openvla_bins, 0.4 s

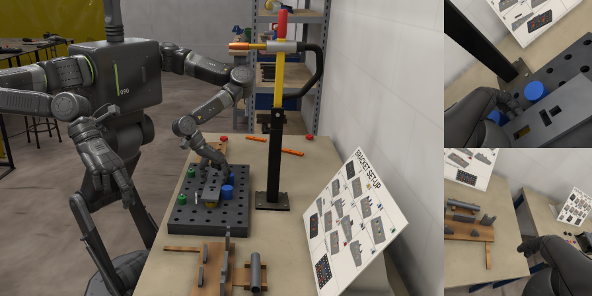R -260 109 899, 0 92 39, 77 25 -59, 96, tips 15 -12 123, 24 105 124, 6 106 125, -10 40 66, -22 39 60. L -28 115 1355, 0 92 38, -100 -3 8, 51, tips 13 -14 124, 24 -81 125, 7 -81 126, -10 -43 56, -22 -42 51. Base. Camera 670, 0 -92 -39

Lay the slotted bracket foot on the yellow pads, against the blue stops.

128 128 128 128 128 128 255 128 128 128 128 128 128 128 128 128 128 128 128 128 128 128 128 133 130 128 128 128 97 128 128 128 128 128 128 128 128 128 128 128 128 128 128 128 128 128 128
